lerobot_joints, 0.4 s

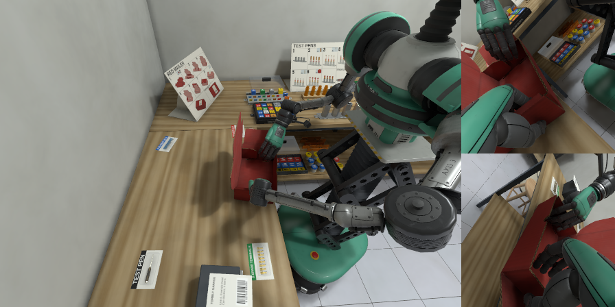R joints -9 24 -20 123 -150 63 126, 371 -93 53, 38 -12 -92, 27 96 -2, 39, tips 15 20 124, 21 74 125, 5 74 125, -12 75 122, -28 76 109. L joints 65 44 -92 81 115 -55 -85, 430 132 26, 1 -1 -100, 23 97 -1, 3, tips 18 -50 122, 23 -68 129, 4 -67 131, -15 -66 126, -29 -92 108. Torso joints 342. Base. Camera 565 583 713, -3 -72 -69, -100 5 -1
{"right_j1.pos": -8.5, "right_j2.pos": 23.6, "right_j3.pos": -20.5, "right_j4.pos": 123.0, "right_j5.pos": -149.9, "right_j6.pos": 62.9, "right_j7.pos": 125.7, "right_grip.pos": 41, "right_thumb_x.pos": 14.8, "right_thumb_y.pos": 19.5, "right_thumb_z.pos": 124.0, "right_index_x.pos": 20.9, "right_index_y.pos": 74.3, "right_index_z.pos": 125.3, "right_middle_x.pos": 4.5, "right_middle_y.pos": 73.7, "right_middle_z.pos": 124.8, "right_ring_x.pos": -12.4, "right_ring_y.pos": 74.7, "right_ring_z.pos": 121.9, "right_little_x.pos": -27.6, "right_little_y.pos": 76.1, "right_little_z.pos": 109.3, "left_j1.pos": 65.0, "left_j2.pos": 44.3, "left_j3.pos": -92.1, "left_j4.pos": 80.7, "left_j5.pos": 114.6, "left_j6.pos": -54.9, "left_j7.pos": -84.5, "left_grip.pos": 3, "left_thumb_x.pos": 18.2, "left_thumb_y.pos": -49.5, "left_thumb_z.pos": 121.5, "left_index_x.pos": 22.7, "left_index_y.pos": -67.7, "left_index_z.pos": 129.1, "left_middle_x.pos": 3.5, "left_middle_y.pos": -67.1, "left_middle_z.pos": 130.7, "left_ring_x.pos": -14.8, "left_ring_y.pos": -66.3, "left_ring_z.pos": 126.1, "left_little_x.pos": -28.6, "left_little_y.pos": -92.4, "left_little_z.pos": 108.1, "t1.pos": 341.5, "forward.pos": 0.0, "left.pos": 0.0, "turn_left.pos": 0.0}

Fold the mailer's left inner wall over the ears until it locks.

{"right_j1.pos": -8.8, "right_j2.pos": 23.7, "right_j3.pos": -19.8, "right_j4.pos": 123.0, "right_j5.pos": -147.5, "right_j6.pos": 63.5, "right_j7.pos": 125.6, "right_grip.pos": 41, "right_thumb_x.pos": 14.7, "right_thumb_y.pos": 19.6, "right_thumb_z.pos": 124.0, "right_index_x.pos": 20.9, "right_index_y.pos": 74.5, "right_index_z.pos": 125.2, "right_middle_x.pos": 4.5, "right_middle_y.pos": 73.7, "right_middle_z.pos": 124.8, "right_ring_x.pos": -12.1, "right_ring_y.pos": 74.2, "right_ring_z.pos": 121.6, "right_little_x.pos": -27.5, "right_little_y.pos": 75.7, "right_little_z.pos": 109.3, "left_j1.pos": 64.6, "left_j2.pos": 43.4, "left_j3.pos": -92.9, "left_j4.pos": 79.6, "left_j5.pos": 113.8, "left_j6.pos": -54.3, "left_j7.pos": -83.8, "left_grip.pos": 0, "left_thumb_x.pos": 22.4, "left_thumb_y.pos": -84.3, "left_thumb_z.pos": 96.5, "left_index_x.pos": 21.6, "left_index_y.pos": -55.5, "left_index_z.pos": 126.8, "left_middle_x.pos": 4.1, "left_middle_y.pos": -55.7, "left_middle_z.pos": 127.6, "left_ring_x.pos": -13.8, "left_ring_y.pos": -56.2, "left_ring_z.pos": 124.2, "left_little_x.pos": -27.9, "left_little_y.pos": -92.7, "left_little_z.pos": 108.3, "t1.pos": 341.1, "forward.pos": 0.1, "left.pos": -0.1, "turn_left.pos": 0.0}
